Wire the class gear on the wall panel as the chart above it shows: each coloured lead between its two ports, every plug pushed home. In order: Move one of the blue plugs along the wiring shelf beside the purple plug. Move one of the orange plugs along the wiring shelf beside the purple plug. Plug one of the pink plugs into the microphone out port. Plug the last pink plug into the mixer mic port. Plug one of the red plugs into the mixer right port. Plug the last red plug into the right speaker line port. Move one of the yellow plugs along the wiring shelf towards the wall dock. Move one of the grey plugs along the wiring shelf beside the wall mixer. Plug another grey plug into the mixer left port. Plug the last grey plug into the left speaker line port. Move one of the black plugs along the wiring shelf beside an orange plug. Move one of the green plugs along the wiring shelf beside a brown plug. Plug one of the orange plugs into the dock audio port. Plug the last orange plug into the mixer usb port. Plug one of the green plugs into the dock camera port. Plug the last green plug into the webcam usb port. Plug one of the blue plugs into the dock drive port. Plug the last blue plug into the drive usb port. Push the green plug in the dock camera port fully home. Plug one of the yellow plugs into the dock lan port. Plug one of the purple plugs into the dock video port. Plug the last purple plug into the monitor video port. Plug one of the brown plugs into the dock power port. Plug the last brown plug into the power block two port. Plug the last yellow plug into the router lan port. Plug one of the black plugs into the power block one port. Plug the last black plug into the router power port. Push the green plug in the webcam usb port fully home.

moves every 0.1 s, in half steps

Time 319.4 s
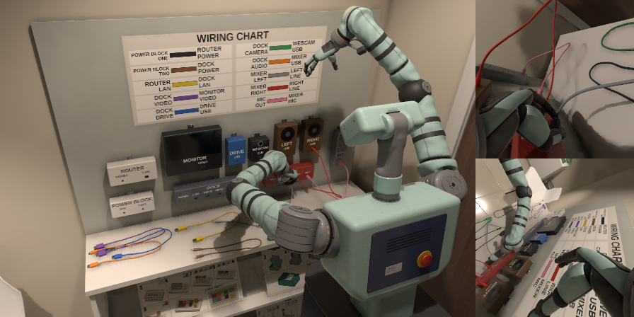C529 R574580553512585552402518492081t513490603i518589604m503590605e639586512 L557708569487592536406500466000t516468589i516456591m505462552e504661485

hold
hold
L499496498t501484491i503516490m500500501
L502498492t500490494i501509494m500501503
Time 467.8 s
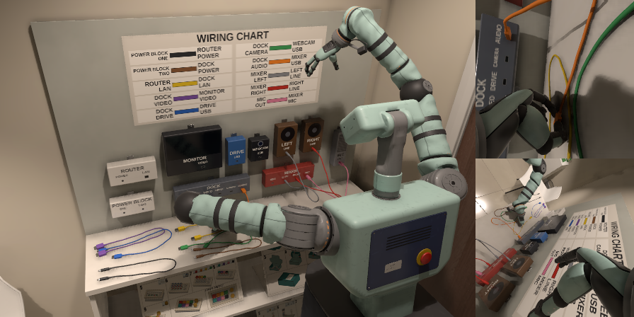C529 R576580554512585552402519493081t513490603i518589604m503590605e641586513 L478730524447585504498503400002t515472590i517452592m505464554e470649448

L502464499i502519487e498474501
L502450499t502483491i502516490m500499499
L501430497t502488493i502512493m500499498
L502408499t502489494i502510494m500499499
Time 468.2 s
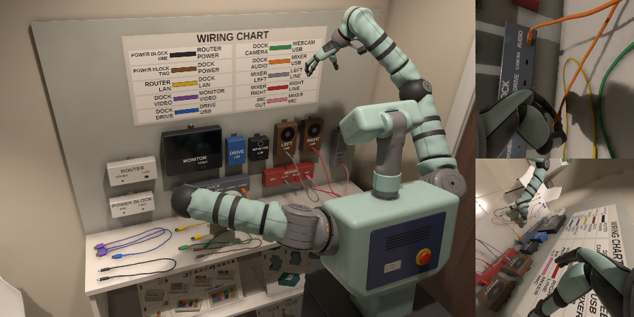C529 R576580554512585552402519493081t513490603i518589604m503590605e641586513 L478718524447585504498504400003t515472591i515452592m505462552e469642445

L503398498t502487493i502512493
L502396499t502485492i502514491
L502426499t502483491i500516489
L502470499t503482489i501518487
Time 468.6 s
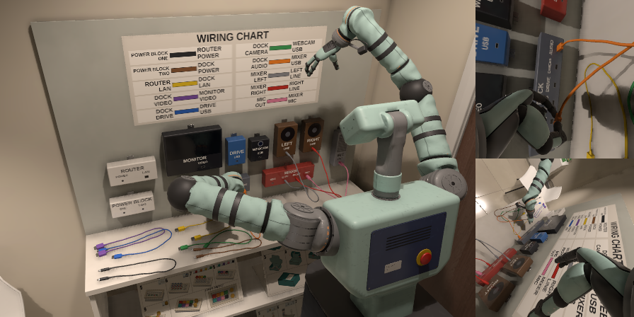C529 R576580554512585552402519493081t513490603i518589604m503590605e641586513 L478700524447585504498504400003t514472590i517452592m505462552e468632440

Lt503484491i501515490
Lt503489494i501511493
Lt503490495i501510494
hold
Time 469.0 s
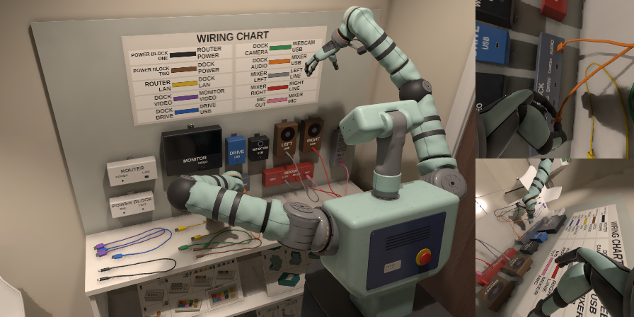C529 R576580554512585552402519493081t513490603i518589604m503590605e641586513 L477701524447585504498503400003t515472590i516452592m505462552e468632440

L506490498500502500500
L516474501499508503500
L528454505499516503500e503478501
L537436508499524503500e505468494
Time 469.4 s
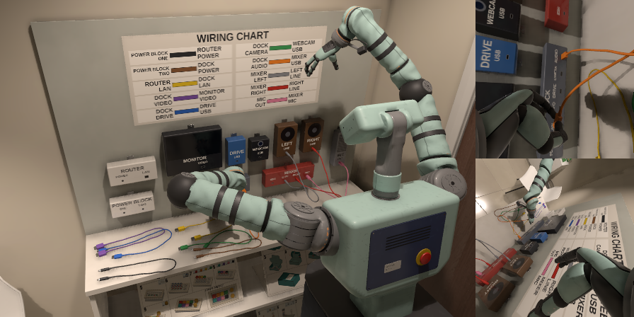C529 R575580554512585552402519493081t513490603i518589604m503590605e641586513 L481694526446584508489503401003t516472591i515452592m505462552e468629439

L546426510499530506500e507468495
L548420510499532506500t501489494i502511493e506466491
L551418511499534506500t501489495i502510494
L556420515499534506500t501488493i501512492
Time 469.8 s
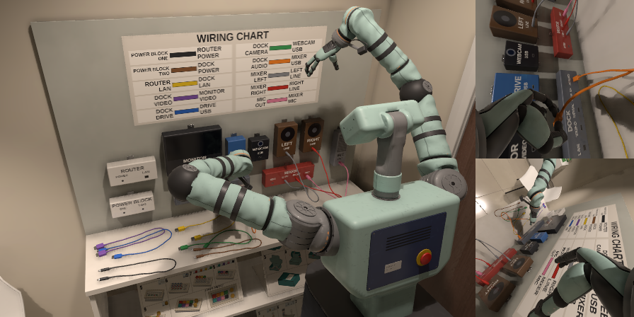C529 R576580554512585552402518493081t513490603i518589604m503590605e641586513 L492677529446582522464501407003t515472590i518452592m505462552e470622437

L561426519499534503500t502485492i500514490
L568438521499534503500t503483490i502516489
L576450526499534503500t503481489i503517488
L582460531500534500500t502484491i503515490
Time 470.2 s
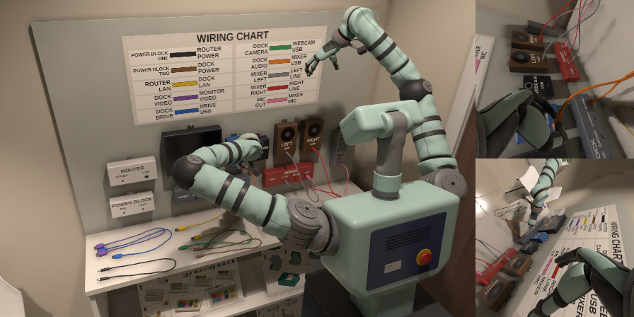C529 R576580554512585552402519493081t513490603i518589604m503590605e641586513 L506666533451581533444500417003t516472591i515452592m505462552e472617441

L584468534500536500500t501488494i502511493
L586474533499536498500t501487493
L584486530499534498500t501485492i502514491e523494552
L581510527499534498500t502483490i500516488e523506555
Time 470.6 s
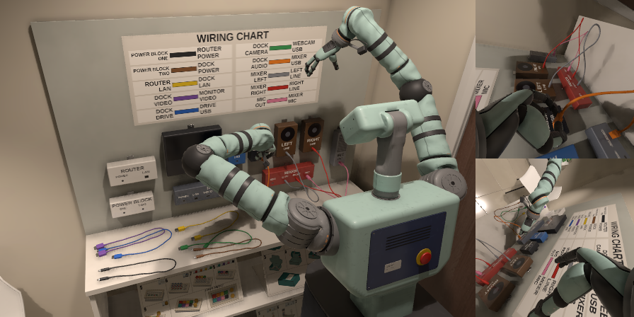C529 R576580554512585552402519493081t513490603i518589604m503590605e641586513 L527661542463581545422499438002t515472590i518452592m505462552e477614452

L577532524498534497500t503482489i500518487e520518554
L574550522497532495500t504480487i503519485
L565562523497528495500t504479486i504520484
L550572526498522494500
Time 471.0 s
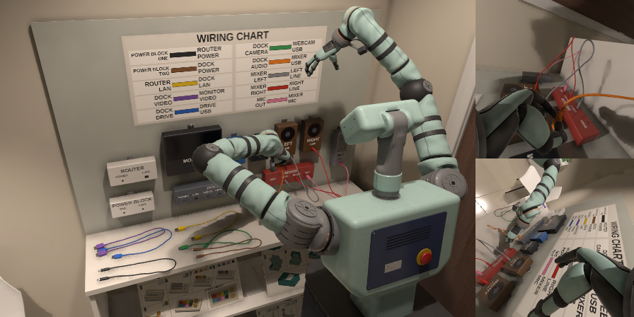C529 R576580554512585552402519493081t513490603i518589604m503590605e641586513 L542673548476584550410500457003t515472591i515452592m505462552e482620464

L532578532500516490500i505520485
L514584534501508487500
L501584533502504489500
L496576529503502491500
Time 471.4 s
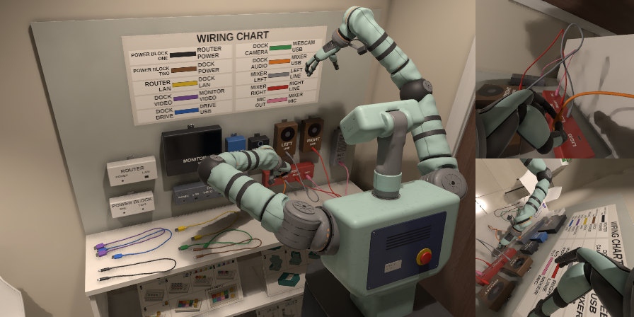C529 R576580554512585552402518493081t513490603i518589604m503590605e641586513 L545689555485585551407506463003t516472591i515452592m505462552e484633472

L496556522503500491500
L498528511
L500508500
Lt502481488i504517487
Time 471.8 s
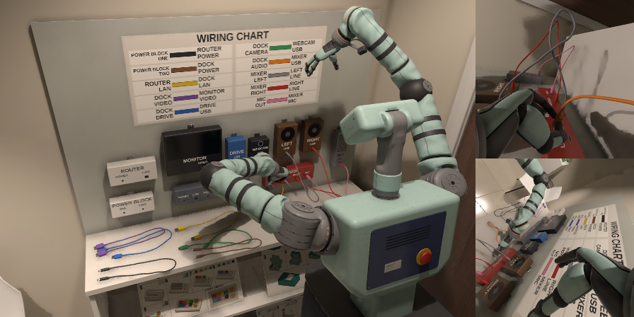C529 R576580554512585552402518493081t513490603i518589604m503590605e641586513 L545697559489585552408511463003t516472591i515452592m505462552e485640473

Lt501485491i503514491
Lt501490494i502510494
hold
L501498497
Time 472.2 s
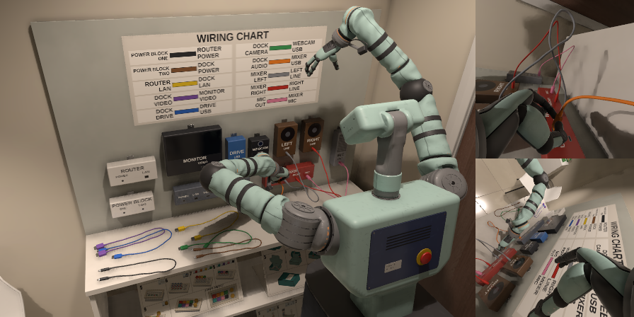C529 R576580554512585552402518493081t513490603i518589604m503590605e641586513 L545697559489585552408511463003t516472591i515452592m505462552e485640473

hold
L502498496
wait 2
L502510496501500502500
L501526494503500505500
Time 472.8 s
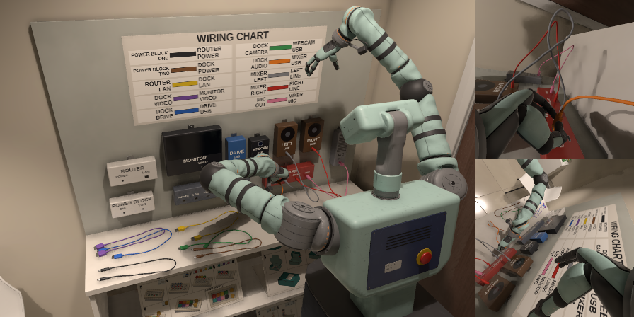C529 R576580554512585552402518493081t513490603i518589604m503590605e641586513 L545698559489585552408511463003t516472591i515452592m505462552e485641473

L500542493505500507500
L499552491507502507500
L500558490507502507500
L500562490507500510500t501488494i503511493
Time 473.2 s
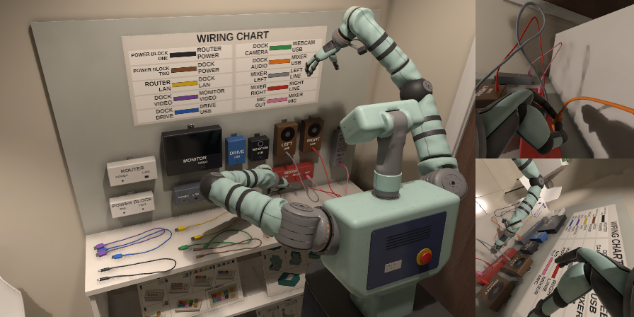C529 R576580554512585552402518493081t513490603i518589604m503590605e641586513 L544708558485582556407508464003t516472591i515452592m505462552e485651473

L499562491507500510500t500489495i502510494
L500562493507502507500
L501554497
L500546500501500502500
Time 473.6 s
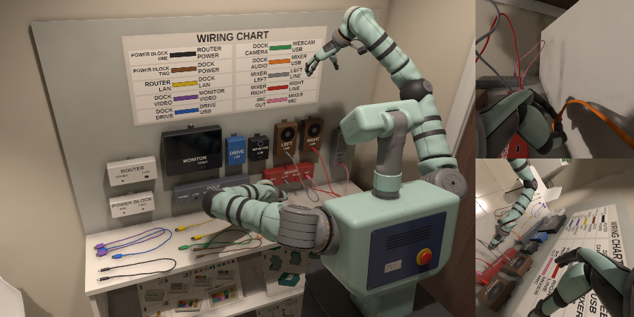C529 R576580554512585552402518493081t513490603i518589604m503590605e641586513 L544724557481578560406504466003t515472591i515452592m505462552e487663471

L498534504
L499524506
L499516506
L498512504
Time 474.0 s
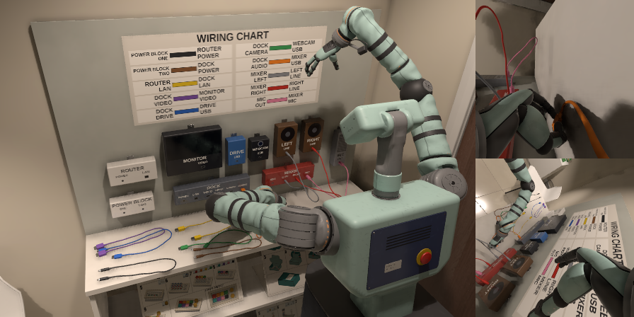C529 R576580554512585552402518493081t513490603i518589604m503590605e641586513 L543730558481578559406504465003t515472591i515452592m505462552e489667472

hold
L500502500501500502500t502488494i502511493
Lt503486493i503513492
Lt503484491i503515490
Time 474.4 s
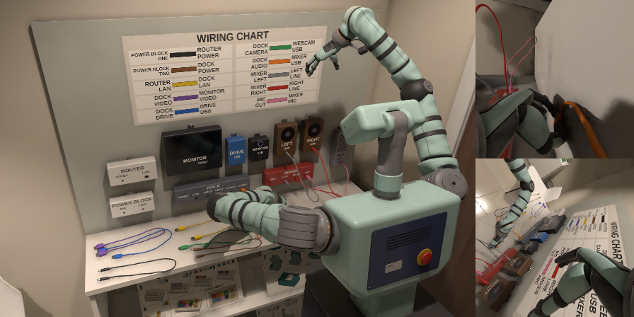C529 R576580554512585552402518493081t513490603i518589604m503590605e641586513 L543731559481578560406504465003t515472590i518452591m505462552e489667472

Lt503482490i502516489
L499496498t504480488i504518487
L499486498t504478486i505520485
L500472500
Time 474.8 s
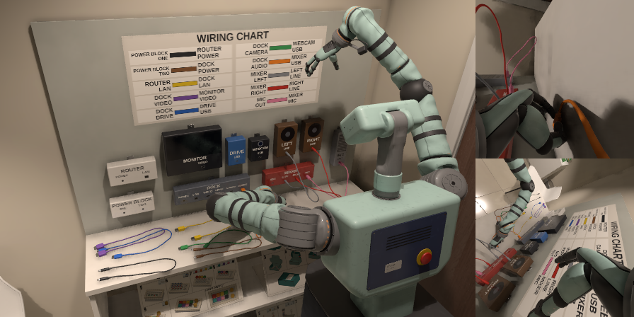C529 R576580555512585552402518493081t513490603i518589604m503590605e641586513 L543730559481578560406503465003t515472591i515452592m505462552e489666472

L502460499t503482490i504516489
L502450499496498498500t502486493i503513492m500500499
L502440503491498494500t502489494i502510494
L503440505490498492500m500501500
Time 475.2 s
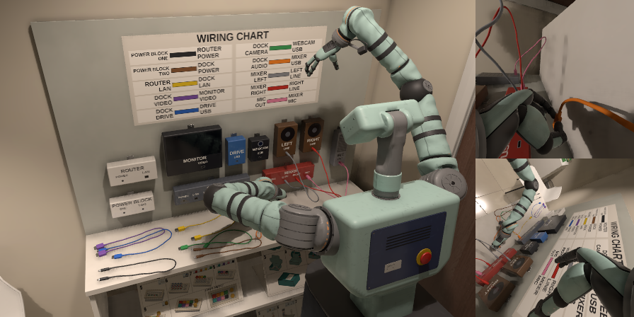C529 R576580554512585552402518493081t513490603i518589604m503590605e641586513 L543720559482580557407504465003t515472591i515452592m505462551e487657474

L502448506490498492500t502487493i503512493m500500501
L503458505491500494500t501488494i502511494e515432521
L502464503492500496500e515442519
L503470501493498497500i502511493
